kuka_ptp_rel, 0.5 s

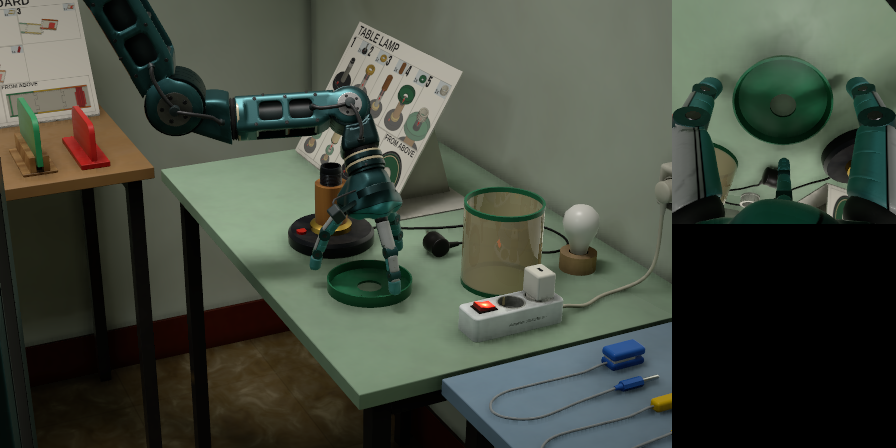R joints 4 18 74 -36 -78 -107, 506 -87 844, 1 3 -100, -29 96 2, 148, tips 0 -84 153, 74 42 153, -73 42 152. Torso joints 780. Base. Camera 211 -1660 1605, 14 91 -40, 99 -15 0

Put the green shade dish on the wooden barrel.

PTP_REL {A1 -0.29, A2 0.73, A3 -2.71, A4 -0.87, A5 1.47, A6 0.03}
SET_thumb({thumb_x 0.0, thumb_y 3.0, thumb_z 0.4})
SET_index({index_x -2.4, index_y -1.6, index_z 0.0})
SET_middle({middle_x 2.0, middle_y -1.4, middle_z 0.0})
